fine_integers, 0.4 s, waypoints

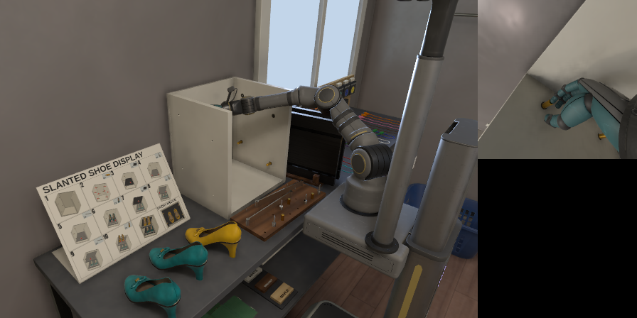R 684 175 348, 6 100 0, 96 -6 -26, 22, tips 13 22 104, 20 56 105, 5 56 105. Base. Camera -232 986 773, 58 -68 -45, -76 -65 2
68368,17530,34820,-13630,-9760,-10611,2183,1252,2185,10410,2022,5631,10477,501,5627,10517,0,0,0

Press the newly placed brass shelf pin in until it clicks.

68388,17378,34717,-13444,-9969,-10334,1764,1252,2174,10412,1774,4771,10316,504,5672,10520,1,-6,0
